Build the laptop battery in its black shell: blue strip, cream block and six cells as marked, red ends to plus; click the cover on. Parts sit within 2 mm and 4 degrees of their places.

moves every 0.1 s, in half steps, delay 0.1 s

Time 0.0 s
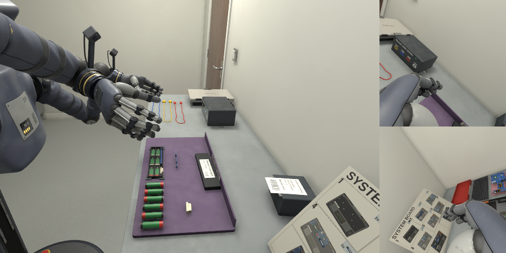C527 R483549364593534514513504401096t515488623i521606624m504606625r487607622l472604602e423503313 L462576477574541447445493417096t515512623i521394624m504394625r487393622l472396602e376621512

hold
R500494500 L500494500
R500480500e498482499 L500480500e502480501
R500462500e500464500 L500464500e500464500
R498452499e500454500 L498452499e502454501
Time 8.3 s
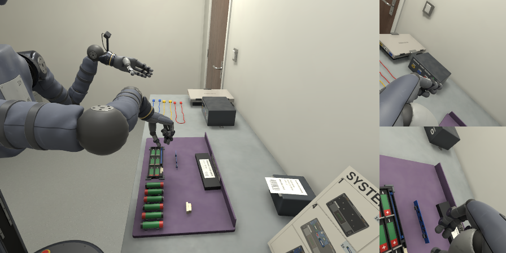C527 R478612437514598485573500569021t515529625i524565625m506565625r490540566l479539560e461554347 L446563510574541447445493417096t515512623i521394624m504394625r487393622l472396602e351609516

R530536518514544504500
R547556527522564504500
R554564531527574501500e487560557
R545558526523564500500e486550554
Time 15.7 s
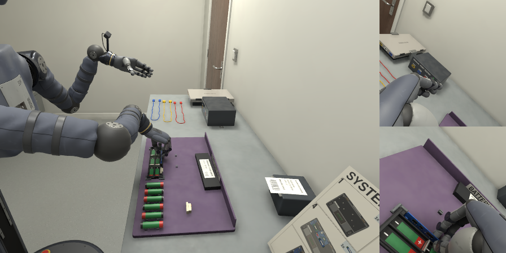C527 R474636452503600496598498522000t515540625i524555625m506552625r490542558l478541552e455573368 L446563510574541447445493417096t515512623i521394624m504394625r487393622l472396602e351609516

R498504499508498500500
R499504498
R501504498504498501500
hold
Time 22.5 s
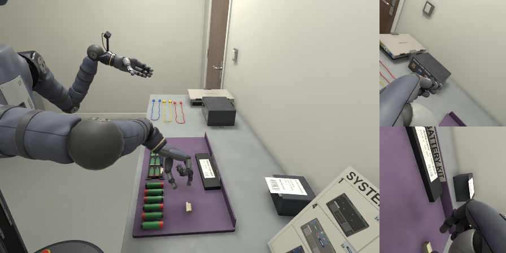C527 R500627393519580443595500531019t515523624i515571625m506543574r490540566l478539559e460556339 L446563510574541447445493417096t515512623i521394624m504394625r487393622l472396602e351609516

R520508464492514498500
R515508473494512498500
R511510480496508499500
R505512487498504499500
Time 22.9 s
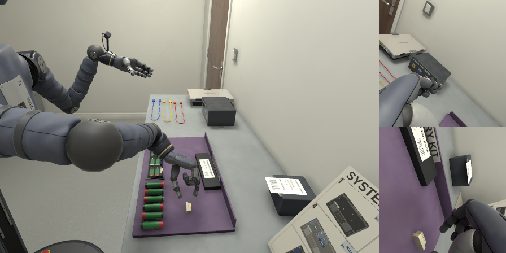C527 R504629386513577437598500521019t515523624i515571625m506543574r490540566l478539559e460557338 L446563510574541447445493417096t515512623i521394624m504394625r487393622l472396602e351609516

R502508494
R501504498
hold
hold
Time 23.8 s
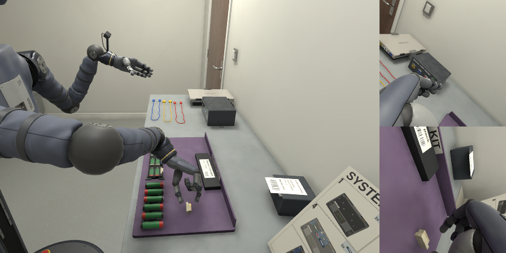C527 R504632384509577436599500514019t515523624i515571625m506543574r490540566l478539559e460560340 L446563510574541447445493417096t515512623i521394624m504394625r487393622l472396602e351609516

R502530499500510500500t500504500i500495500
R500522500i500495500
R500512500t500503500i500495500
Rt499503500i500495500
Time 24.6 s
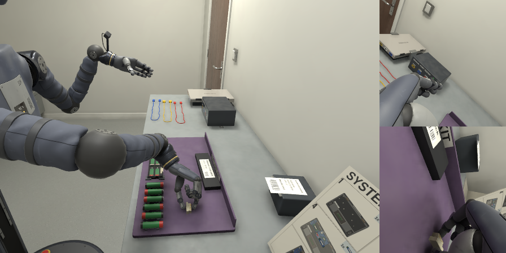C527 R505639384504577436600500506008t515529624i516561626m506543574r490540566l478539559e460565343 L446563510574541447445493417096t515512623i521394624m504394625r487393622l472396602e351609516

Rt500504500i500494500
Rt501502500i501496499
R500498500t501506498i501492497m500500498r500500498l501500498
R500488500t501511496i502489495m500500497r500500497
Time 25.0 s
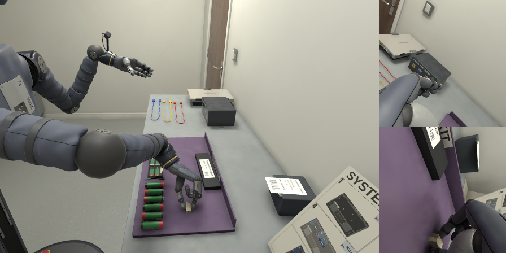C527 R505639384504577436600499506005t515530625i516558626m506543574r490540566l478539559e460565343 L446563510574541447445493417096t515512623i521394624m504394625r487393622l472396602e351609516

R499474502m500500497r500500497l501500497
R494462509t501513496i502489496m500500497r500500497e505474505
R486460523499500502500t501512497m500500497r500500497l501500498
R464472565497500505500m500500497r500500497l500500498
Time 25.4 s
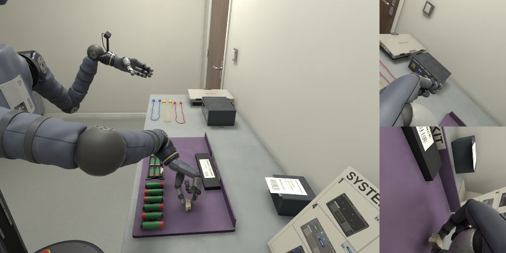C527 R504634385504577436600499506004t515531624i516556625m506543571r490540562l479539556e460562343 L446563510574541447445493417096t515512623i521394624m504394625r487393622l472396602e351609516

R441488606496498509500
R425496635494496509500m500500497r500500497l500500498e486516623
R420500647494496509500e473518636
R421506643496496509500m500500497r500501498l500501498e457544631
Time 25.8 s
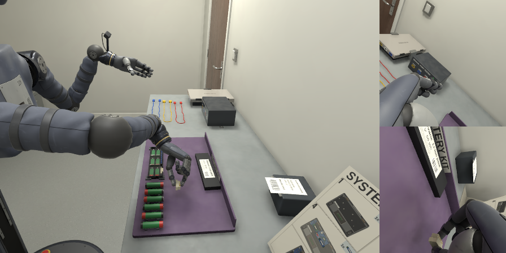C527 R493630405501575434600505507004t515531624i516557625m506544567r490540559l479539554e459562360 L446563510574541447445493417096t515512623i521394624m504394625r487393622l472396602e351609516

R430512626496496509500e444570611
R451516584496498507500m500501498r499501499l500501499e450562574
R472514542
R492508514m500501498r500501499l500501499
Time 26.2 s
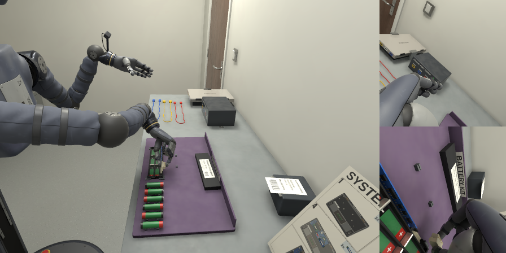C527 R479632432498572431599512509004t515531624i516557625m506544564r490541557l478540552e448575386 L446563510574541447445493417096t515512623i521394624m504394625r487393622l472396602e351609516

hold
hold
Rt502512497r499501499l500501499
R500500500
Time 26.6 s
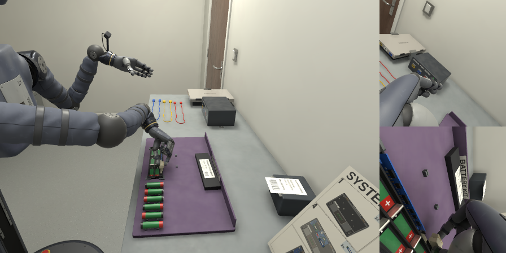C527 R478633433498572431599512509004t515531624i516557625m506545563r490542557l478541551e448575386 L446563510574541447445493417096t515512623i521394624m504394625r487393622l472396602e351609516

hold
R500500500499500502500
R502504499494500507500
R505510497488500513500
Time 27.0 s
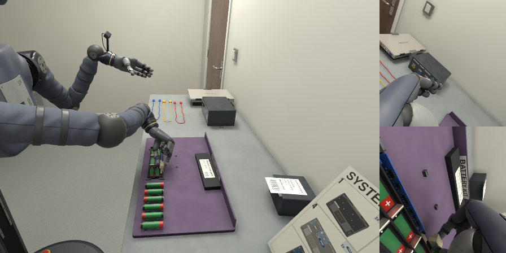C527 R478633433498572431599512509004t515532624i516557625m506545562r489542556l478542551e448575386 L446563510574541447445493417096t515512623i521394624m504394625r487393622l472396602e351609516

R505514497487498517500
R503512497487498517500
R502510499
R500510500497500503500
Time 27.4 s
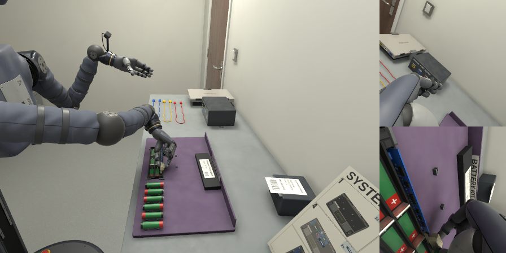C527 R479635432490564424596525508004t515532624i516557625m506545562r489542556l478542551e445576391 L446563510574541447445493417096t515512623i521394624m504394625r487393622l472396602e351609516

R499506504502500501500
R500502508506500502500
R501500504512500501500
R502500499518500501500
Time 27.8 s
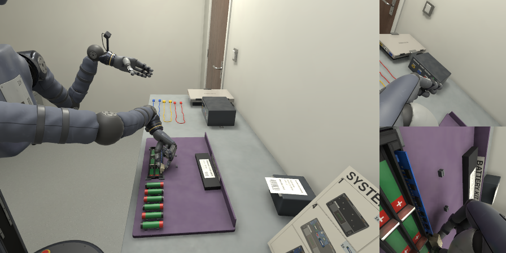C527 R479637433489565425596526509004t515532624i516557625m506545562r489542556l478542551e444576391 L446563510574541447445493417096t515512623i521394624m504394625r487393622l472396602e351609516

R505500495517500498500
R505500495510500492500
R499500496505500481500
R495502497503500472500t501509498i501492498r500501500
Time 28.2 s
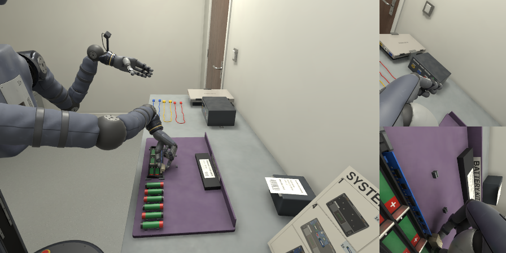C527 R479637433491573433597523512004t515531624i516557625m506545562r489542556l478542551e448576385 L446563510574541447445493417096t515512623i521394624m504394625r487393622l472396602e351609516

R493502496503500472500t500503499i500497499
R493502496503500474500t500499500i500501500r500499500e494524490
R495502497502500484500t500498500i500502500r500499500e495520497
Rt500497500i500503500
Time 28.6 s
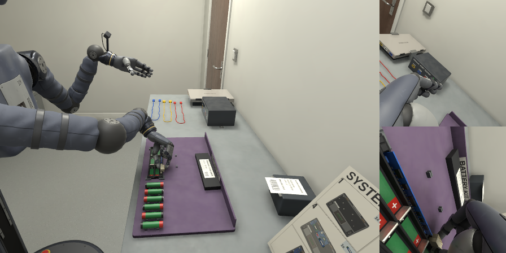C527 R479637433506575434599503512006t515530624i516557626m506545562r490543556l478542551e448579383 L446563510574541447445493417096t515512623i521394624m504394625r487393622l472396602e351609516

R500500500t500496500i499504500
R499500502500500500500t500495500i499509500m500499505r500499502l501498503
Rt500498500m500499504r500499506l500499503
Rm500499507l501498506
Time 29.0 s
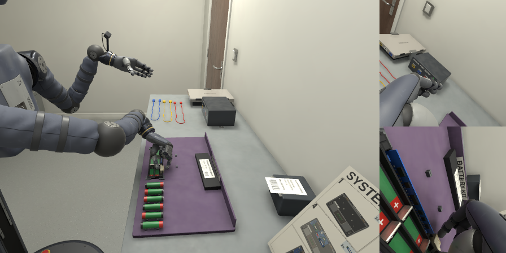C527 R478637433508575435599500512014t515525624i515565626m507544565r490541557l478541552e447580383 L446563510574541447445493417096t515512623i521394624m504394625r487393622l472396602e351609516

Rt500501500m500500504l500499503
R500498500t500498500i500503500r500500502l501498503
R500488500t500489500i500511500m500500502r500500502l501499503
R500474500t500481500i500519500m500500502r500500502
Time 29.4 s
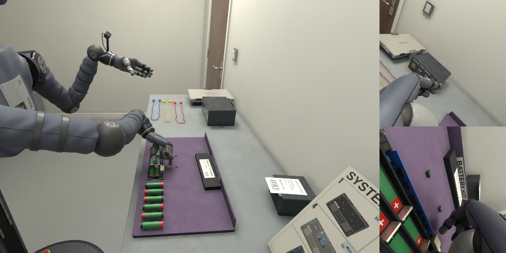C527 R478637433508575435599500512018t515524624i515570626m507544570r490541562l478539557e448579383 L446563510574541447445493417096t515512623i521394624m504394625r487393622l472396602e351609516

R501462498500498500500t500480500i500519500m500500502r500500502
R499458496500496500500t500487500m500500503r500500502l500500501
R498470493500488500500
R496484493500476500500
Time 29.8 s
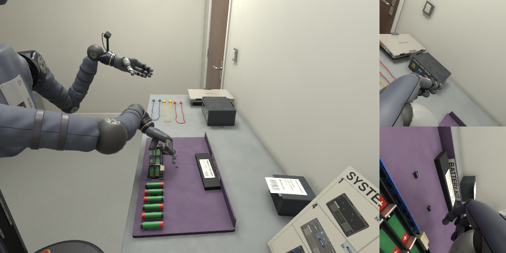C527 R478630433509575435599500513048t515504625i515590626m507544572r490541565l479539559e449577382 L446563510574541447445493417096t515512623i521394624m504394625r487393622l472396602e351609516

R495494488502464501500
R494498484502452501500
R493500478503438503500e533476414
R491500473503426503500e534466395
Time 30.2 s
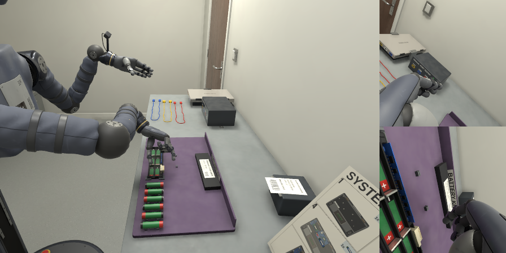C527 R478628431525576440592500538050t515502625i515591626m507544574r490541565l479539559e454574372 L446563510574541447445493417096t515512623i521394624m504394625r487393622l472396602e351609516

R490500466503414503500e527464375
R491500464503408505500e517460356
R491500463502404507500e504450350
R493500463502404507500e491446355
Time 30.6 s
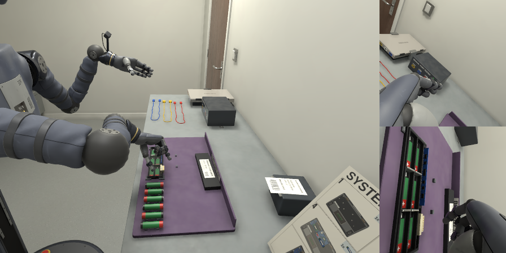C527 R477628425555578471546501589050t515502625i515591626m507544574r490541566l479539559e459564338 L446563510574541447445493417096t515512623i521394624m504394625r487393622l472396602e351609516

R495500465502408507500e480448373
R498500468500412508500
R499500471500418506500
R502498476500422506500
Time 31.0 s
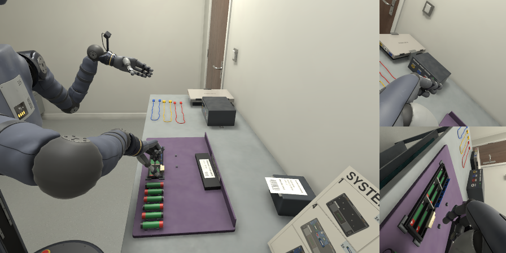C527 R475628419559581506488501599050t515502625i515591626m507544574r490541566l479539559e456554320 L446563510574541447445493417096t515512623i521394624m504394625r487393622l472396602e351609516

R506498477500426506500
R512494478499432504500e502392573
R510496478497434503500e501450550
R505502474495432503500e505490535
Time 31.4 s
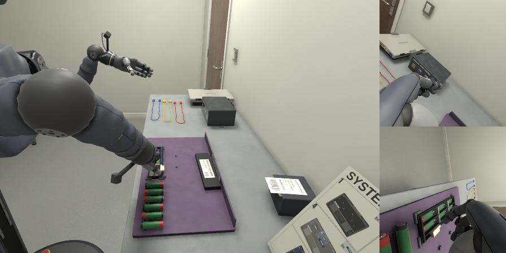C527 R475628416545582536438499578050t515502625i515591626m507544574r490541566l479539559e456531327 L446563510574541447445493417096t515512623i521394624m504394625r487393622l472396602e351609516

R507500473495426503500e511516530
R505500472493420502500e514538524
R506500477493424502500e514552518
R505502483496436501500e513554520
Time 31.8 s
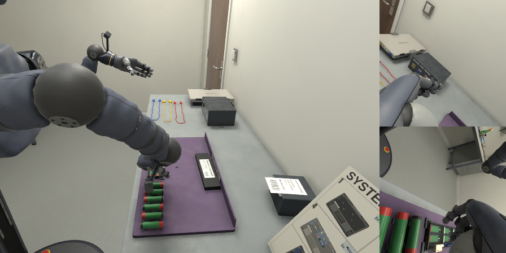C527 R474628410515584552404500527050t515502625i515591626m507544574r490541566l479539559e458536333 L446563510574541447445493417096t515512623i521394624m504394625r487393622l472396602e351609516

R503502488498450501500e510544523
R502502492498462499500e508534523
R501504496498476499500e504522516
R501506498498488499500
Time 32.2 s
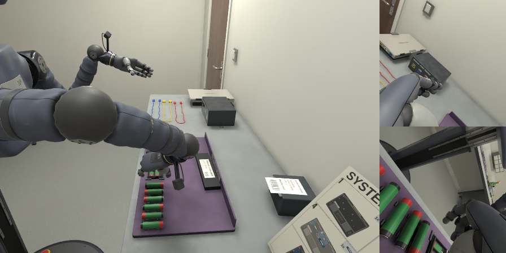C527 R474628407496585552400500493050t515502625i515591626m507544574r490541566l479539559e460543337 L446563510574541447445493417096t515512623i521394624m504394625r487393622l472396602e351609516

hold
R500500500500498500500
hold
hold
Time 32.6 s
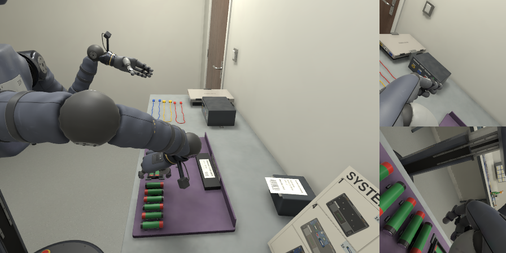C527 R474629407494586551401500489050t515502625i515591626m507544574r490541566l479539559e460544338 L446563510574541447445493417096t515512623i521394624m504394625r487393622l472396602e351609516

R498508501e501514496
R496518501e500524492
R496528501e500532492
R496534501t500503500i500498500e502534494
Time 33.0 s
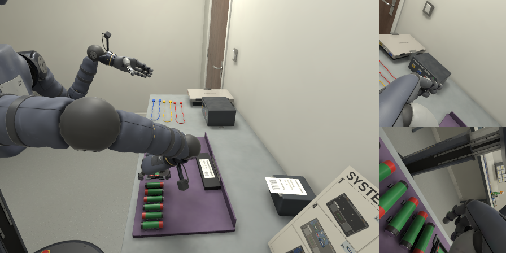C527 R474632407494586551401500489050t515502625i515591626m507544574r490541566l479539559e460546337 L446563510574541447445493417096t515512623i521394624m504394625r487393622l472396602e351609516

R498530499t500511500i500490500e500528500
R500524500
R500512500t500503500i500498500
Rt501507500i501494500m500500498r500500498l500501498
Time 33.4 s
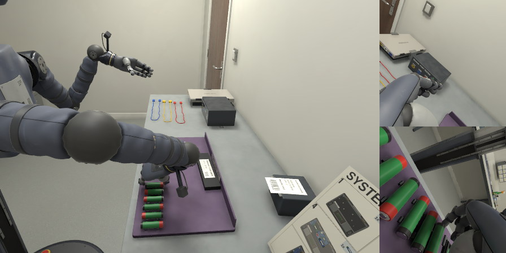C527 R473637407494586551401500489041t514508625i515585626m507544574r490541566l479539559e460553337 L446563510574541447445493417096t515512623i521394624m504394625r487393622l472396602e351609517

Rt501514499i501487499m500500497r500500497l501500497
Rt502515499i501486499m500500497l501501497
Rt502519498i501483498m500500497r500500497l501501497
Rm500500497r500500497
R500498500m500500497l500500498
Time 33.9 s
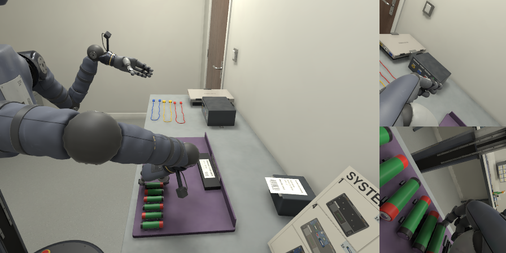C527 R473638407494586551401500489040t514509624i515584626m507544570r490541562l479540556e460553337 L446563510574541447445493417096t515512623i521394624m504394625r487393622l472396602e351609516

R500486500504500499500m500500497r500501497l500500498
R500470500506502500500
R499454502512504501500m500500497r500501497l500501498
R498446508518508503500
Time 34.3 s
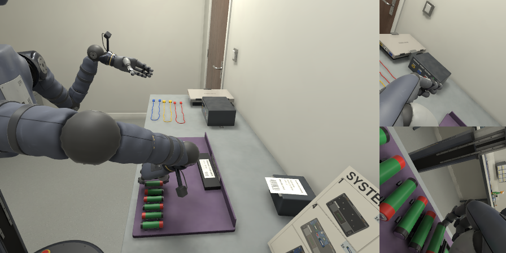C527 R473635407495585553401500490039t515510624i515584625m507544567r490541559l479540553e460551335 L446563510574541447445493417096t515512623i521394624m504394625r487393622l472396602e351609516

R495458528524526502500
R490474553529544499500m500501498r500501499l500501499
R485488575526562496500
R483494589522574495500
